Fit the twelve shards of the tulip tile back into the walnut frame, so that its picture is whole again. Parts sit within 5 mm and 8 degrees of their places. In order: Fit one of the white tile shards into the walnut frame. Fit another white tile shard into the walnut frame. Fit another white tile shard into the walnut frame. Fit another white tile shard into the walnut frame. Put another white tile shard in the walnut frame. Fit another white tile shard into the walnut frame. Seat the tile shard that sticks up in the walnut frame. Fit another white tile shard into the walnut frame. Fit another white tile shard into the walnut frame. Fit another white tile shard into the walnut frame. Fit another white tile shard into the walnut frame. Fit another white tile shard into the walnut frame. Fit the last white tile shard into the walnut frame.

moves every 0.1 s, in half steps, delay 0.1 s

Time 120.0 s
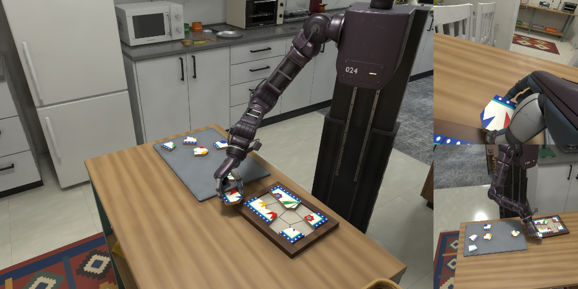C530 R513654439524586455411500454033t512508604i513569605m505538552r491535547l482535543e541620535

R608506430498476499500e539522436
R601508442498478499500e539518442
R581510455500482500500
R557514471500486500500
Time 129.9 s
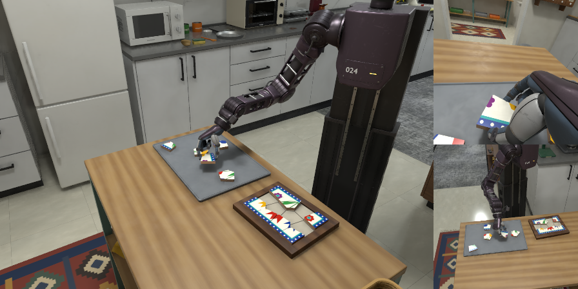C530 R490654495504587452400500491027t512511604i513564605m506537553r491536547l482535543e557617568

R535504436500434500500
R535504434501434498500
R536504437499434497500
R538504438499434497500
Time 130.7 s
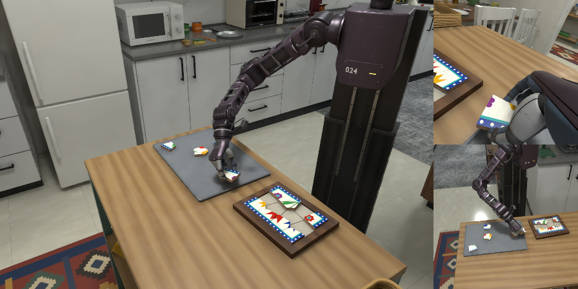C530 R511654469542588476451500413027t512511604i513564605m506537553r491536547l482535543e528602562

R547506448501434498500
R549506449501434498500
R550504451500434500500
R553506455500434500500
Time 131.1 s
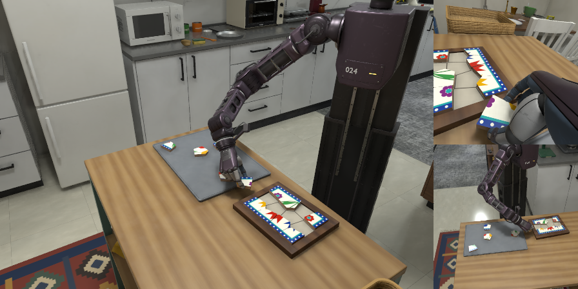C530 R521655460548587495489500401027t512511604i513564605m506537553r491536547l482535543e524605547

R553506459500434500500
R550506462500438500500
R545506469500444500500e493496415
R536508476500456500500e489488431
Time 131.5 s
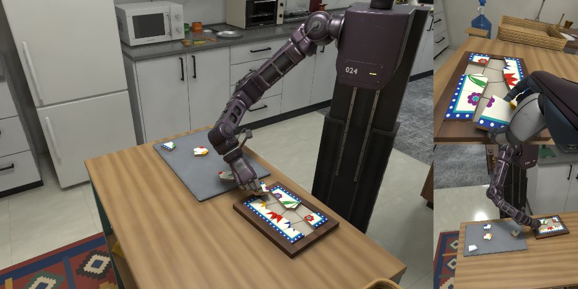C530 R533656452546587517535500407027t512511604i513564605m506537553r491536547l482535543e523607529

R526510485500468500500e491486447
R511510494500482500500e498494469
hold
hold
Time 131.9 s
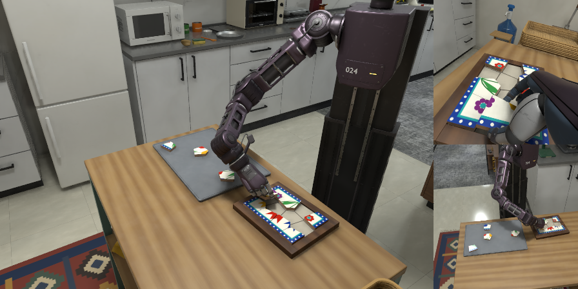C530 R535657451543587522546500411027t512511604i513564605m506537553r491536547l482535543e522605523

Rt502511499
hold
hold
R499502502
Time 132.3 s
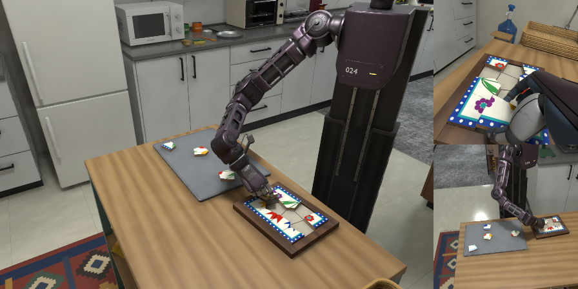C530 R535657451543587522546500411027t513511604i513564605m506537553r491536547l482535543e522605523

hold
R499502502
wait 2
R500508500497500501500
R502512501497498501500
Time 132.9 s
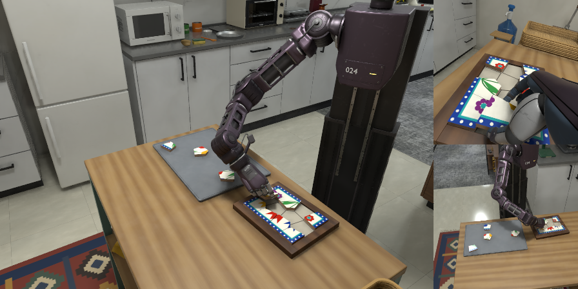C530 R535657451543588522545500411027t513511604i513564605m506537553r491536547l482535543e522605523

R502512501497498501500
R500512500
R499516502
R499520502
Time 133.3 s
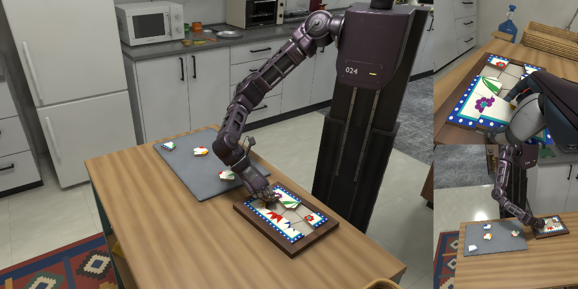C530 R536660451542588521546499411027t513511604i513564605m506537553r491536547l482535543e523606523

hold
R497508501
hold
hold
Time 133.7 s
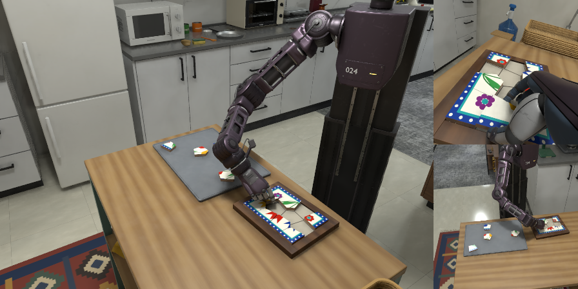C530 R536661451542588521546499411027t513511604i513564605m506537553r491536547l482535543e524607522

hold
R497502503
Rt500508499i501492499
R497502503t500503500i500497500
R497500503t500499500i500501500
Rt500497500i500503500
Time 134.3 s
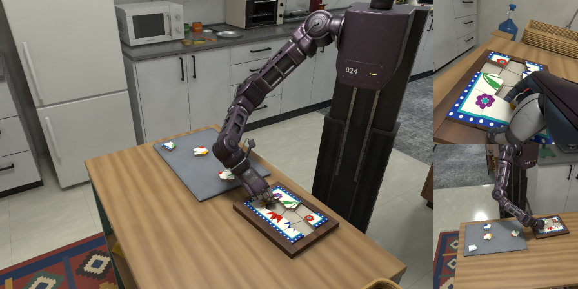C530 R536661451542588521546499411029t513510604i513565605m506537553r491536547l482535543e523606523

R497500501t500495500i500505500
R499498502
R497496501t500498500i500504500m500499504r500498502l500498502e491490494
R497482503i500502500m500499506r500498505l500498504e482480501
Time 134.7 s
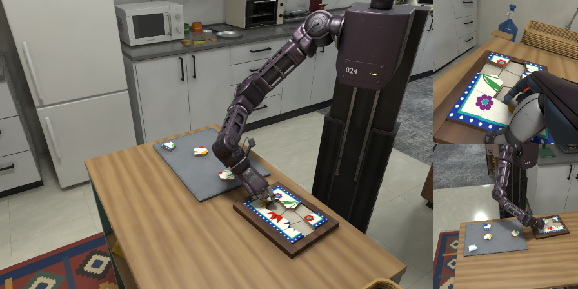C530 R536660451542588521546499411035t513506604i513570605m506537554r491535547l482534543e523606523

R491470507499504502500t500495500i500507500m500499506r500499504l501498505
R476470527496518509500i500507500m500500505r500500503l501500502
R460480546492534519500r500501503l501500501
R448490565492546525500m500500502l500500501
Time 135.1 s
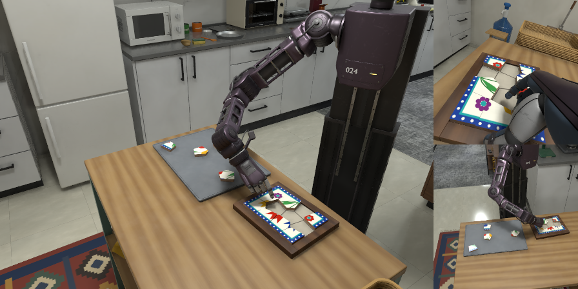C530 R531654455538591515536500407042t513502604i512577606m506536561r492534552l482533547e518601534

R443496576493552527500r500500503
R440500584495554528500m500500501l500500501
R439502587498554532500l500500501
R442502591501554530500r500500501l500500502
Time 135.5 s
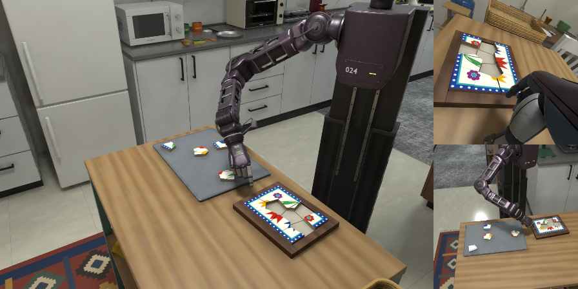C530 R520654471521598501499501400044t513501604i512578605m506536562r492534555l482533549e516589557

R444502594502554531500
R449502598505554530500
R451504599508554529500
R454506602512556529500e542494562
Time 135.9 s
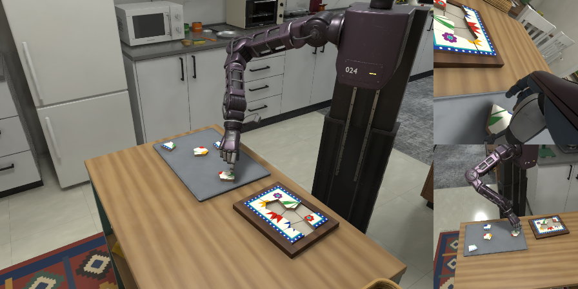C530 R510653490500600500464500407044t513501604i512578605m506536562r492534555l482533550e518578572

R456510607517556528500e552512558
R462510610519558527500e558524554
R467512612522558526500e559530546
R475512609523558524500e557536536
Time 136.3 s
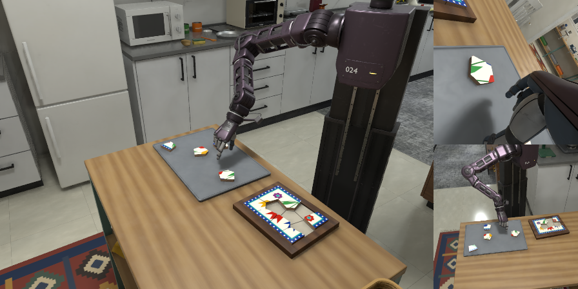C530 R503654511485598514432500427044t513501604i512578605m506536562r492534555l482533550e528579582

R481514605526556521500
R486516598527556518500
R491516587526550515500
R494520567522540509500
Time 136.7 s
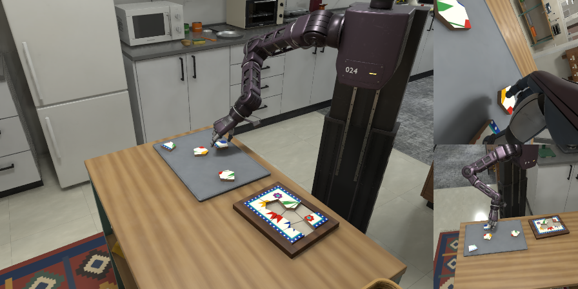C530 R500656532482591538409499458044t513501604i512578605m506536562r492534555l482533550e537585586

R496522548517530505500
R496516526510516502500
hold
R498504504502502501500
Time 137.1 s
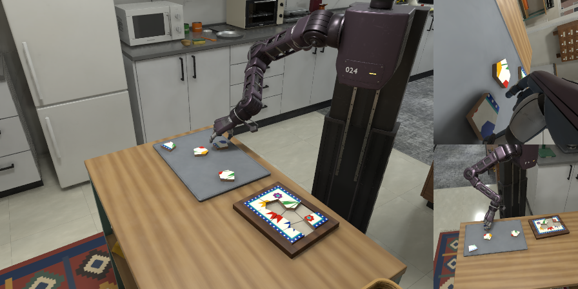C530 R500658536484588545406500467044t513501604i512578605m506536562r492534555l482533550e539589586

hold
hold
hold
R496522500
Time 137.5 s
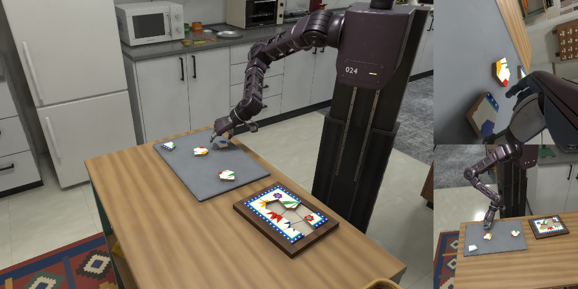C530 R500658536484588545405500468044t513501604i512578605m506536562r492534555l482533550e539589586

R496538500
R498538499
R498526499t500506500i500495500
R497516501t500512500i500489500
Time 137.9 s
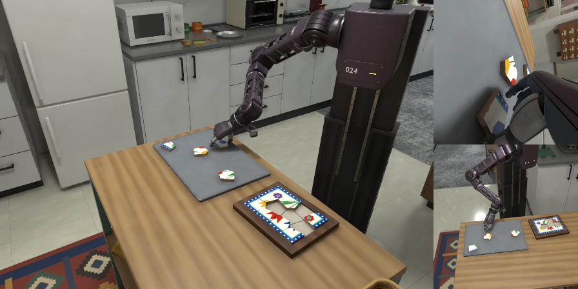C530 R500663536484588545405500468042t513502604i513577606m506536562r492534555l482533550e541593584

Ri500489500
Rt500505500i500489500
Rt499500500i501498500
Rt500505500i501494500m500500498r500500498l501500498
